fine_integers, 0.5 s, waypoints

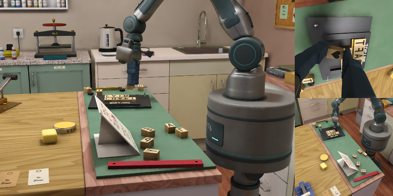R 426 -272 97, 11 15 -98, 52 83 19, 38. Base. Camera 817 1267 429, -28 -93 -24, -96 29 0
42601,-27151,9730,8454,29512,2728,3816,0,0,0

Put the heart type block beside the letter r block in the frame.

41750,-24556,8112,3816,30798,2928,3242,-1,-9,-1
